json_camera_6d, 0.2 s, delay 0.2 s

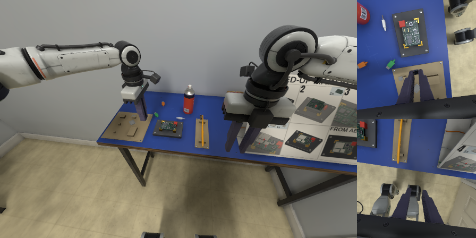R 168 84 371, -1 76 65, 99 9 -9, 30. L -155 -11 556, -1 71 71, -15 70 -70, 12. Base. Head 2 45. Camera 1253, 0 -71 -71
{"right": {"position": [0.168, 0.084, 0.371], "rotation": [0.128, -0.645, 0.753, 0.992, 0.091, -0.091], "gripper": 0.030}, "left": {"position": [-0.155, -0.011, 0.556], "rotation": [0.988, 0.115, -0.104, -0.155, 0.698, -0.699], "gripper": 0.012}, "base": [0.000, 0.000, 0.000], "head": [0.035, 0.786]}

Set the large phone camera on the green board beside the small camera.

{"right": {"position": [0.168, 0.083, 0.371], "rotation": [0.128, -0.645, 0.753, 0.992, 0.092, -0.090], "gripper": 0.030}, "left": {"position": [-0.055, -0.007, 0.551], "rotation": [0.990, 0.100, -0.098, -0.140, 0.698, -0.702], "gripper": 0.010}, "base": [0.000, 0.000, 0.000], "head": [0.035, 0.786]}
